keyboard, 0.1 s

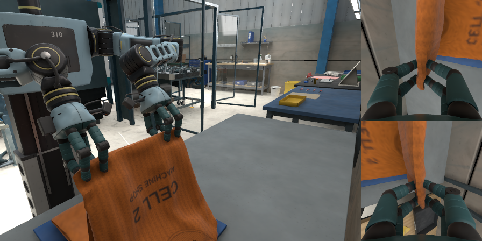R -172 213 357, 39 86 -32, 67 -50 -55, 2, tips 17 -11 129, 19 7 128, -19 9 129, -19 -7 128. L -34 212 523, 39 87 -32, -67 50 55, 2, tips 19 10 128, 19 -8 128, -19 -11 129, -19 9 128. Base. Camera 486, -1 31 95, 100 2 0

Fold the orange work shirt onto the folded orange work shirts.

R> x2 L> a1 x2
